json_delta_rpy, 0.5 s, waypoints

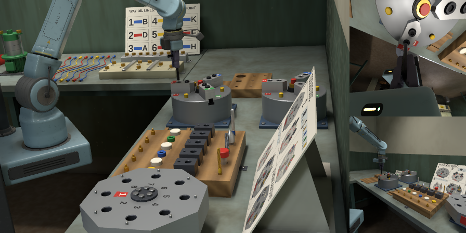R 524 -104 193, 0 0 -100, 1 -100 0, 7. Base. Camera -163 -1643 622, 37 86 -35, 90 -42 -9

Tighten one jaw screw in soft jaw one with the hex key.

{"arm": {"position": {"x": 5.5, "y": -2.4, "z": 0.7}, "rotation": {"roll": -0.1, "pitch": 0.0, "yaw": 63.2}, "grip": 0.00}, "base": {"forward": -0.3, "left": -0.3, "turn_left": 0.0}}
